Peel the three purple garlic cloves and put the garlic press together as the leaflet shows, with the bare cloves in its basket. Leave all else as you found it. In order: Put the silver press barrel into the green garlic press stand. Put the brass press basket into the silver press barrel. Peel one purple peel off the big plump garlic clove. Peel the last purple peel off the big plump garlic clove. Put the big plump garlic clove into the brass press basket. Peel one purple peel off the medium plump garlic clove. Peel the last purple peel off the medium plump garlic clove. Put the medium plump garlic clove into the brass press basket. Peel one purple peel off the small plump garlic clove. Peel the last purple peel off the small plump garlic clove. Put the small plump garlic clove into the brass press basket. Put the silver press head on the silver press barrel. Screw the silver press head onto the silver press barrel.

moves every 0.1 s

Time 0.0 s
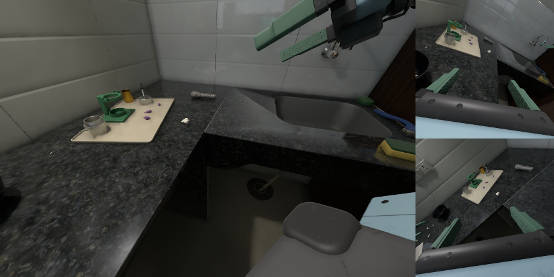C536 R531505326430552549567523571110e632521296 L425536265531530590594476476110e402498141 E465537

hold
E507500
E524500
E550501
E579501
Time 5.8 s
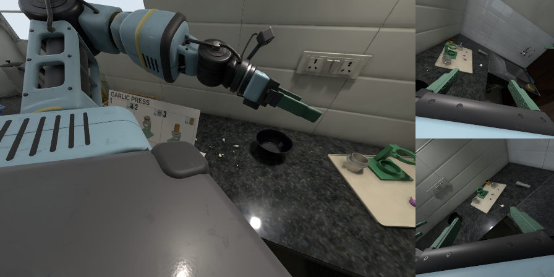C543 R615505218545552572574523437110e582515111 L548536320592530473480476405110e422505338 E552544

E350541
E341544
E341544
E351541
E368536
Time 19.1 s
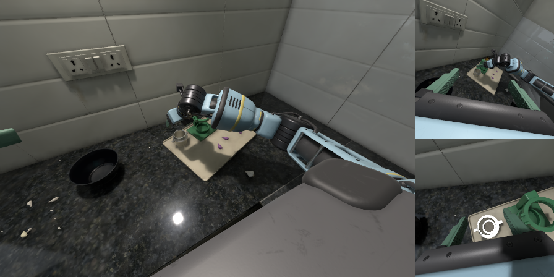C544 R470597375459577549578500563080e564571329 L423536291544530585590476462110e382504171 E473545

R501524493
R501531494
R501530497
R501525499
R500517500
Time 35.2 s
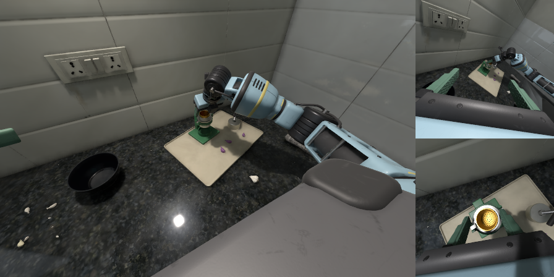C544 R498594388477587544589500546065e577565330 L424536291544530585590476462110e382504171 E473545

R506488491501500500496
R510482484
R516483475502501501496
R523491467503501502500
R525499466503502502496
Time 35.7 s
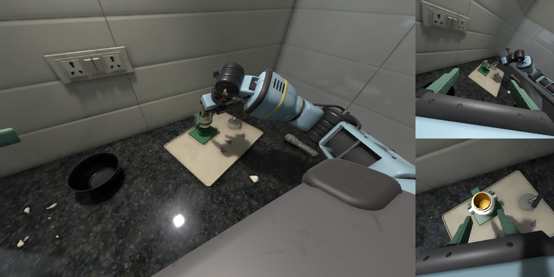C544 R505587377476585547589499545057e588564328 L424536291544530585590476462110e382504171 E473545

R520500473502502502500
R513500481502501501496
R509502487
R510508486501501501496
R515517480503502502500
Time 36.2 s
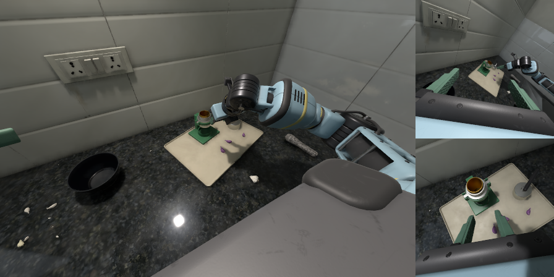C544 R514589365476582552590500543045e599565323 L424536291544530585590476462110e382504171 E473545

R516528478504502502496
R514539481504502502500
R511545484504502502496
R510546486505502503500e516512483
R509541488504502502500e513510486
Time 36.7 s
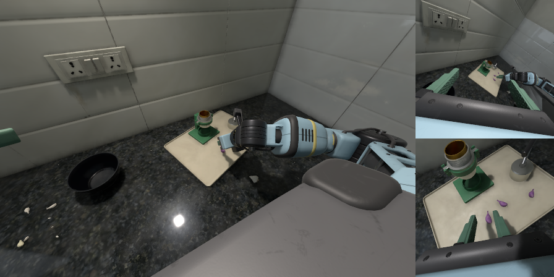C544 R521611356475576560592500539037e611571314 L424536291544530585590476462110e382504171 E473545

R507532490503502502500e508509490
R504519494502501501500
R501509497
R500502500500500500497
hold
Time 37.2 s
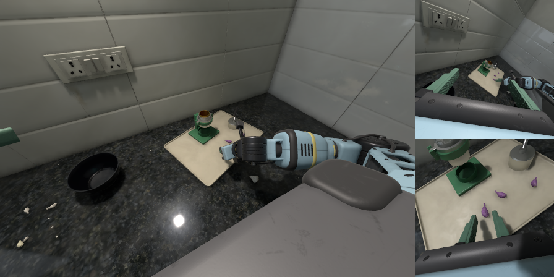C544 R523618354475574562593500538034e613574311 L424535291544530585590476462110e382504171 E473545

hold
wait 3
L499499499
L497497499500500499500
L495495498501500498500
L493494496501499497500
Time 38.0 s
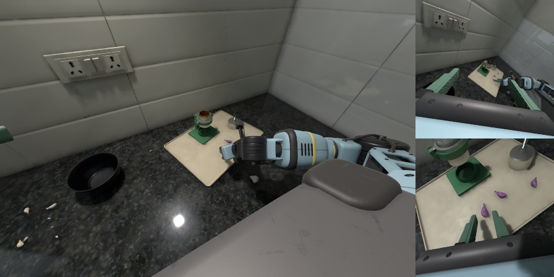C544 R523618354475574562593500538034e613574311 L422534291544529585589475462110e382505170 E473545

L492493495501499496500
L491491494501499495500
L489490493501500495500
L488489492501500494500
L488488491501500493500e498514487
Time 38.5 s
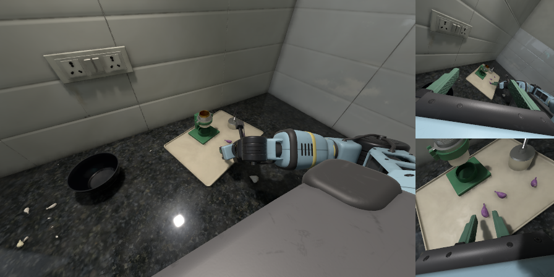C544 R523618354475574562593500538034e613574311 L417529287545523586587468463110e382509164 E473545

L488488490501500492500e497519487
L488488489501501491500e497521488
R500500499 L488489488501502491500e497523489
L490488488501503491500e496524491
L491489488500504490500e496524493
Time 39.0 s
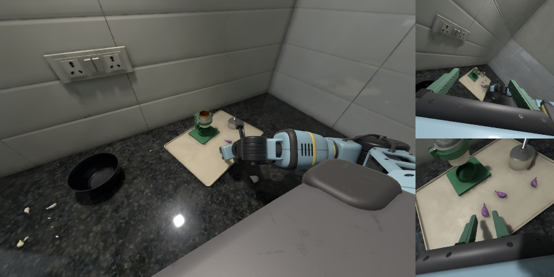C544 R523618354475574562593500538034e613574311 L411523281550514585580455460110e380521157 E473545

L493491488500506489500e495527495
L495492488500507489500e495528498
L498493489500508490500e494530502
L501495490499509491500e493530506
L503495491498511491500e493529509
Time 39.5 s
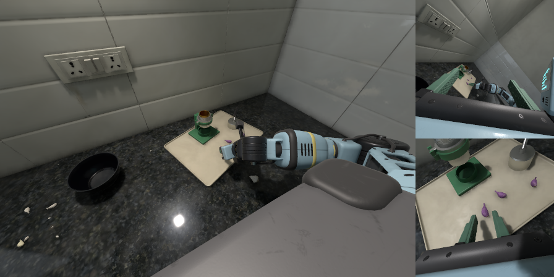C544 R523618354475574562593500538034e613574311 L408519274563503578564441451110e377537157 E473545

L506497492498512492500e492526514
L509499494497513493500e493525517
L513497495496514494500e492522524
L515498497495515495500e492518528
L517500498494516497500e493515530
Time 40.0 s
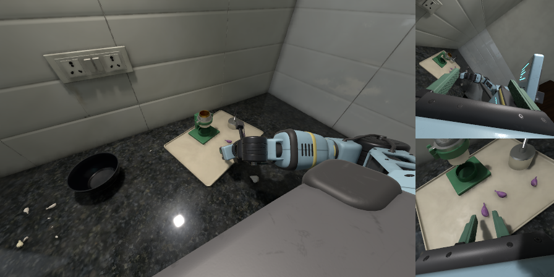C544 R523618353475574562593500538034e613573311 L414517271580499560542430442110e373548167 E473545

L519499498494517500500e494510532
L521501500493516501500e495506534
L523503504491515502500e495504537
L526503510489514502500e496500541
L530506521485511502500e498497546
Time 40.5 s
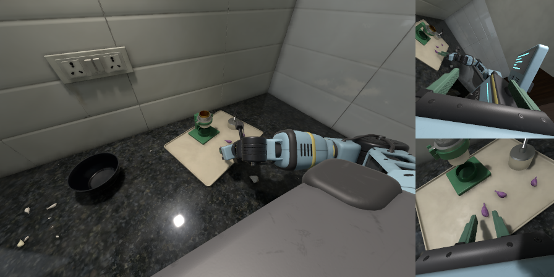C544 R523618354475574562593500538034e613574311 L425519273594507534526421445110e370552187 E473545

L535509532482507501500e501494549
L539513539480503500500e504492549
L542514541479500500500
L544515538480498502500
R500500500 L544516534482497503500e511487540
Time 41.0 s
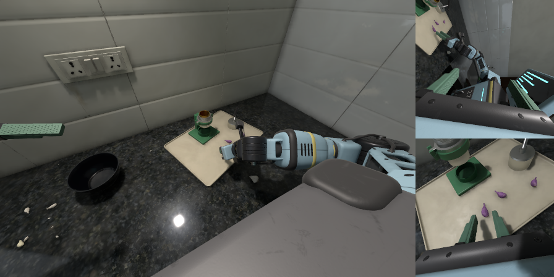C544 R523618354475574562593500538034e613574311 L446525293595519523524406475110e372548214 E473545

L542516530484497504500e512484536
L540517527485497505500e514483534
L537517523487497505500e515484531
L535516519489496506500
L530517516490496506500
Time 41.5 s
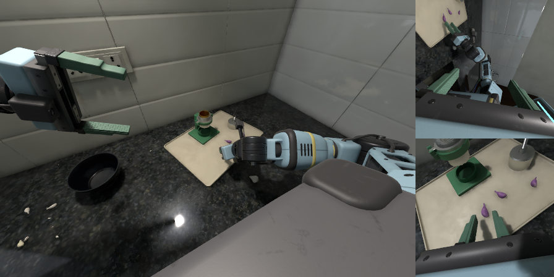C544 R523618354475574562593500538034e613574311 L467534307592533520534406503110e380539232 E473545

L526514513492496505500
L523514511493496505500
L519512509494497505500
L515510507496498504500
L511508505497498503500
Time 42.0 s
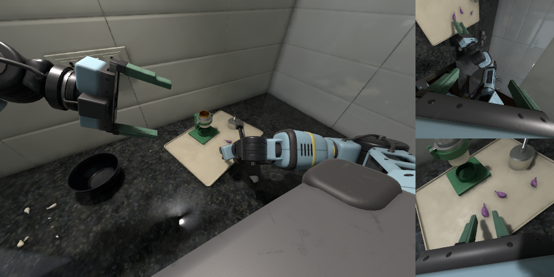C544 R523618354475574562593500538034e613574311 L479541313587544520541410516110e386533241 E473545

L507505503498498502500
L504502501499499501500
L502501500
hold
hold
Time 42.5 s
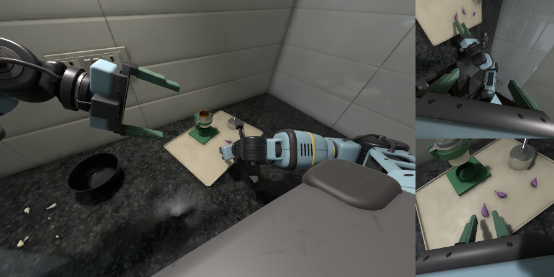C544 R523618354475574562593500538034e613574311 L481543314586546521543412519110e388532243 E473545

R498504506500497500497
R495508511500494500496
R495511512500493500497
R495511511500495500500
R497509507500497500500
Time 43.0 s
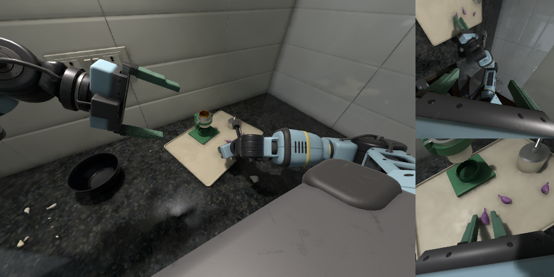C544 R520623359469574560589500546027e612574311 L481543314586546521543412519110e388532243 E473545

R497507504
R499505502
hold
R500502500500500500497
hold
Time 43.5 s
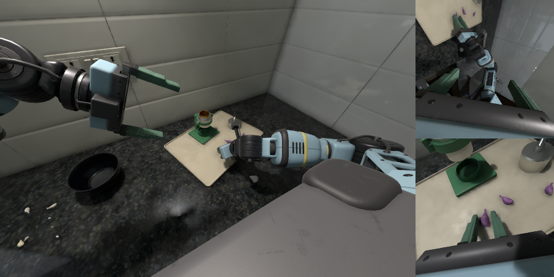C544 R520624360469574560589499546025e612575311 L481543314586546521543412519110e388532243 E473545

hold
R500502500500500501497
hold
R499502500499500500497
hold
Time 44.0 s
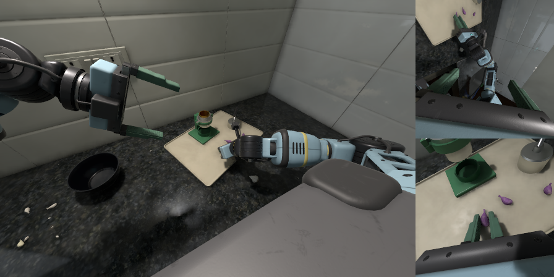C544 R520624360469574560589499546019e612575311 L481543314586546521543412519110e388532243 E473545

R499502499499500500497
hold
R499501500500500501497
hold
hold
R499502500499500500500
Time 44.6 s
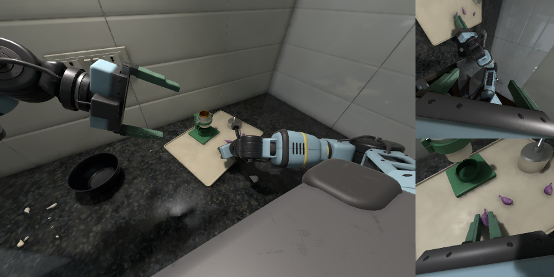C544 R520624360469573560589500546016e612575311 L481543314586546521543412519110e388532243 E473545

hold
hold
hold
R498495498501497501500
R496489497502493502500
R494487496504489504500
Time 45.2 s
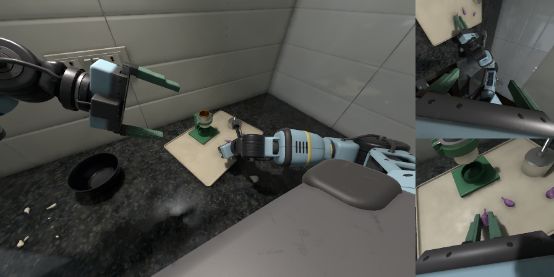C544 R519621359463572559585500552016e613574310 L481543314586546521543412519110e388532243 E473545

R493491493505486505500
R492494492506484505500 L500500500
R491494492507483505500
R492495492507483506500
R492496492506483506500
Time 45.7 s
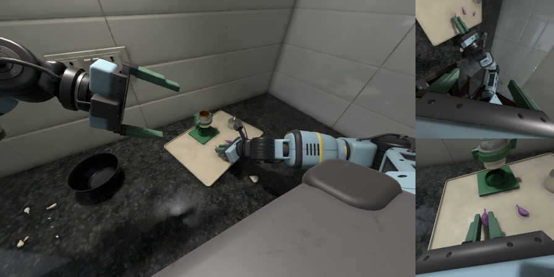C544 R515618355440560552566500575016e620569307 L481543314586546521543412519110e388532243 E473545

R492495491506483506500
R492495491507484505500 L500503501500500500488
R493496491507484505500 L502514505
R493496491506483506500 L504528509500500500475e504511507
R493495491506483506500e502494500 L506541514
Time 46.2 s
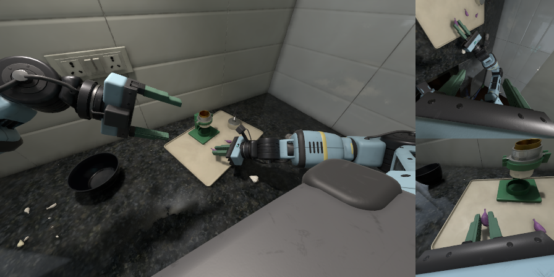C544 R510616350420548536539496592016e623565306 L482551316586546521543412519081e388535244 E473545

R493495491506484505500e500492503 L507545516500500500479
R494496493505488504500 L506538512
R496497496504492503500 L504527508
R497498496503493502500 L503521506
R498498496503493502500 L503520507
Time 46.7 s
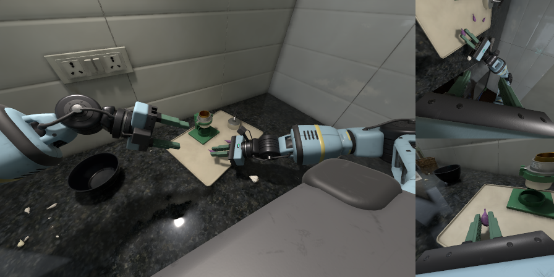C544 R508614347411540523521490597016e621559309 L485568322586546520543412519063e392545249 E473545

R498498496503493502500 L503521508500500500482
R496499494503490503500 L505530510
R495498491505487504500 L506542514500499500478
R495497489506484504500 L507549517
R495497488506483504500 L508551517500500501484
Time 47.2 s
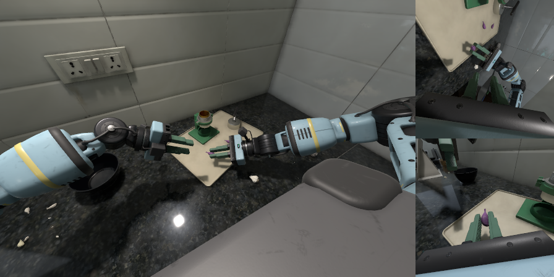C544 R505612343405532505500482598016e615549316 L488589329586546521543412519020e398556253 E473545

R495496490506483505500 L510547516
R495497490506484505500 L512542514
R496497491505486504500 L514532511
R497498493504489503500 L516520508
R498498496503493502500 L512509504501499500500
